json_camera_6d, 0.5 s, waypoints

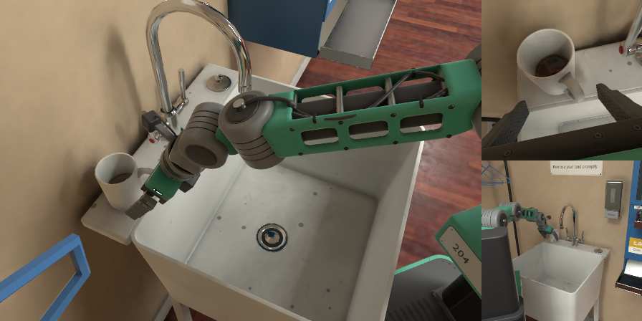R -178 55 759, -51 35 79, 39 -72 57, 110. Camera 990, -1 -62 -78
{"arm": {"position": [-0.178, 0.055, 0.759], "rotation": [-0.767, -0.598, -0.233, 0.391, -0.723, 0.570], "gripper": 0.110}}

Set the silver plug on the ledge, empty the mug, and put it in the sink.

{"arm": {"position": [-0.187, 0.053, 0.759], "rotation": [-0.758, -0.607, -0.240, 0.398, -0.721, 0.568], "gripper": 0.110}}
